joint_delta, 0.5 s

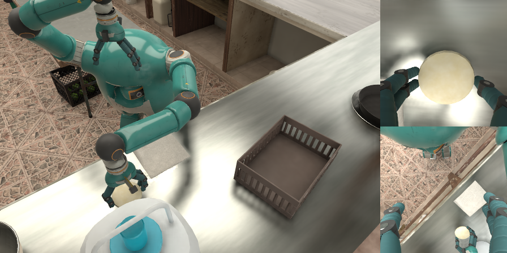R joints 161 36 -69 83 136 -108 5, 298 59 296, 0 0 -100, 0 100 0, 126, tips 0 -75 146, 12 74 147, -12 74 147. L joints 119 46 -69 56 -87 103 -7, 637 164 45, -4 2 -100, 72 -70 -4, 88, tips 0 58 145, 12 -47 147, -12 -48 147. Torso joints 385. Camera 1063 427 816, -69 -11 -71, -15 99 0

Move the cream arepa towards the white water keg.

R499502500502500500500500 L474604513589511508498485t500486501i500509500m500509500
